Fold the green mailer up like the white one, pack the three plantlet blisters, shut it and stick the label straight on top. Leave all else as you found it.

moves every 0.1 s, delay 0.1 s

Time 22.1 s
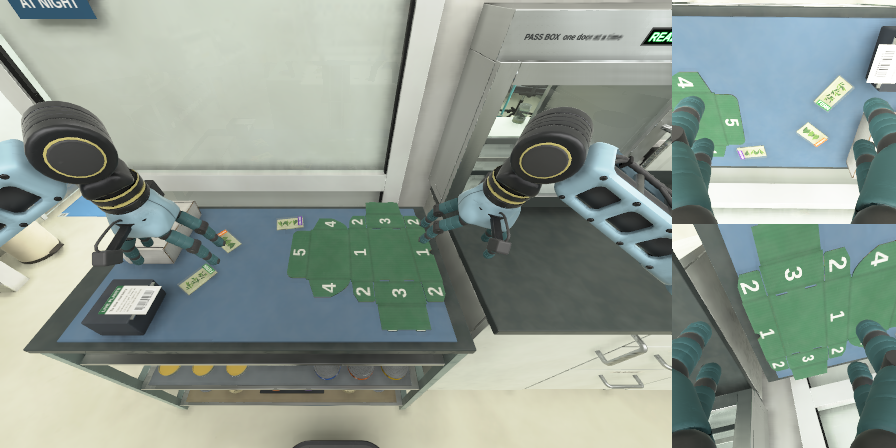C545 R555592330491597524403486522105t519440631i519561632m481561632r481440632e615569271 L429588318500599514400500499112t519566631i519434631m481434631r481566631e379564261 E500545

R436539542508520514500t500505500i500496500m500496500r500504500
R435541541507519514500t500505500i500496500m500496500r500505500
R436543540507518514500t500505500i500496500m500496500r500505500
R436545539507517515500t500505500i500496500m500496500r500505500
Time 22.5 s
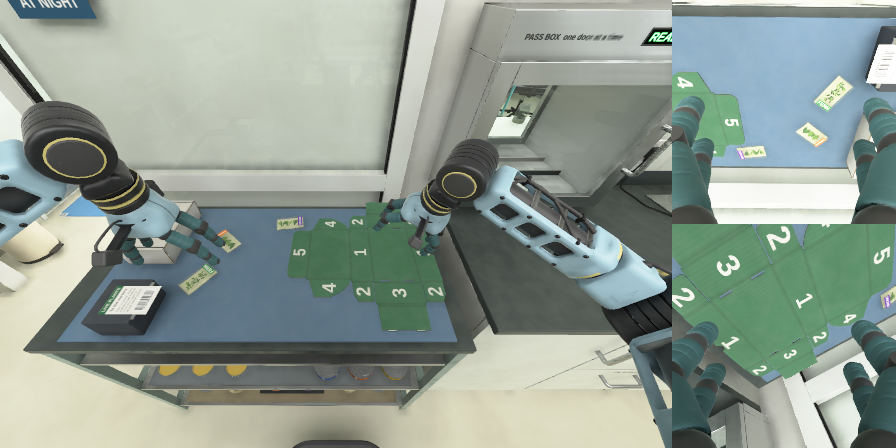C545 R535604344483593533414470541095t519445631i519557631m481557631r481444631e603577282 L429588318500599514400500499112t519566631i519434631m481434631r481566631e379564261 E500545

R437546539507517516500t500505500i500496500m500496500r500505500
R437547538506517517500t500505500i500496500m500496500r500505500
R438548537506518518500t500505500i500491500m500491500r500505500
R441549535505519519500t500505500i500496500m500496500r500505500
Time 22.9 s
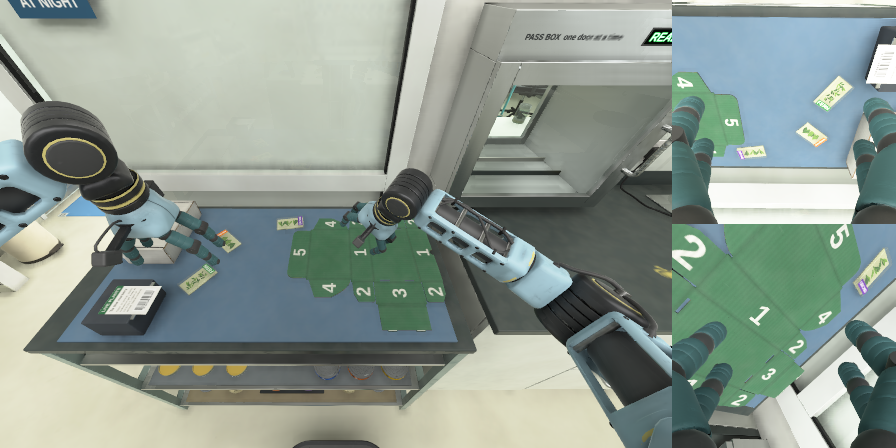C545 R514619357475587542429454554084t519451631i519552631m481552631r481450631e589587288 L429588318500599514400500499112t519566631i519434631m481434631r481566631e379564261 E500545

R445550534505519519500t500505500i500491500m500491500r500505500
R450551531505516518500t500505500i500496500m500496500r500505500
R457551527504513515500t500505500i500491500m500491500r500505500
R471551518503508510500t500505500i500496500m500496500r500505500
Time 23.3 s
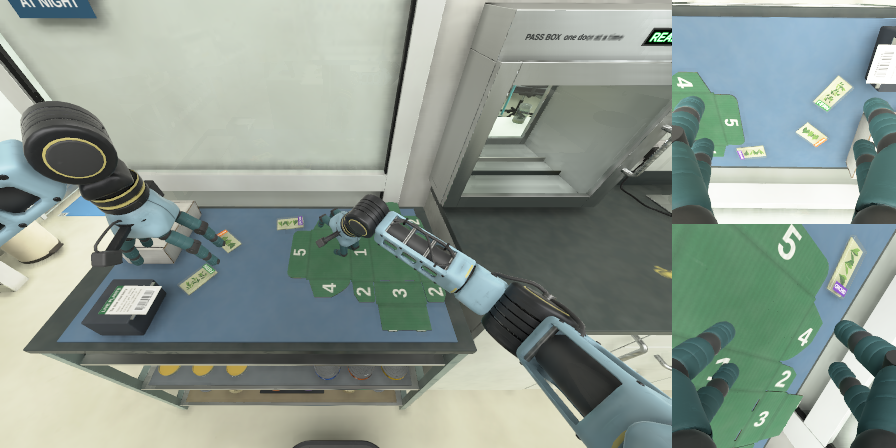C545 R496635369468580551451440564070t519458631i519544631m481544631r481455631e572595289 L430589318500599514400500499112t519566631i519434631m481434631r481566631e379564260 E500545

R485547509t500505500i500496500m500496500r500505500
R495540502t500504500i500496500m500496500r500505500
R500531499i500496500m500496500r500505500
R502524498t500504500i500495500m500495500r500506500
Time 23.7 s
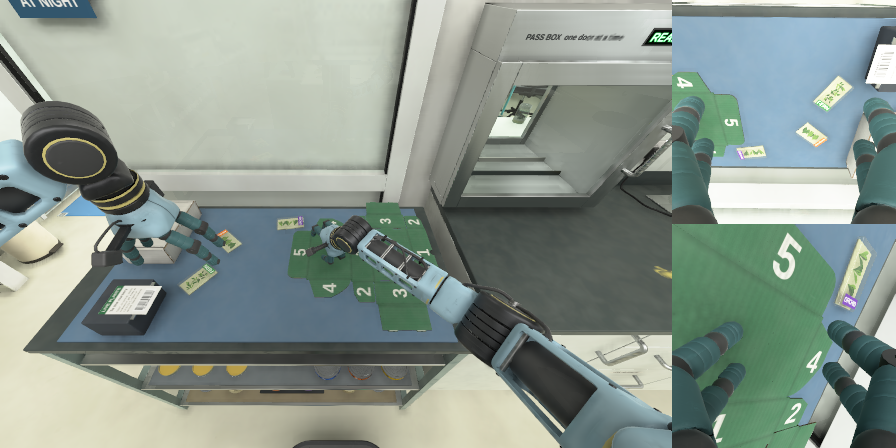C545 R490649373466577554459436565059t519463631i519539631m481539631r481461631e562599287 L430589318500599514400501499112t519566631i519434631m481434631r481566631e380564260 E500545

R502518498t500510499i500487498m500487498r500514499
R501511499t500499500i500499500m500499500r500501500
R501506499t500497500i500502500m500502500
Rt500494500r500494500
